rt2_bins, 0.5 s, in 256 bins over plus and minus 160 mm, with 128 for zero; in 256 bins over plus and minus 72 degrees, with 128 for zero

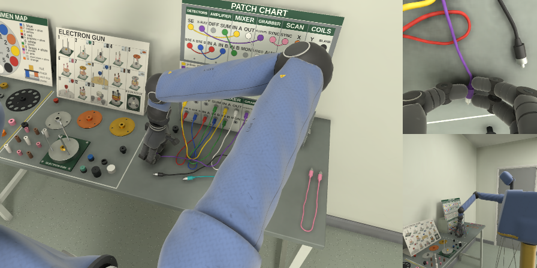R 700 76 859, 4 17 -99, -97 25 0, 5, tips 0 -15 159, 15 12 160, -15 14 161. Base. Camera 24 -310 1843, 63 19 -75, 29 -96 0

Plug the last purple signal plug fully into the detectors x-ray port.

0 128 127 180 129 129 95 254 128 128 128 128 128 128 128 128 128 128 128 128
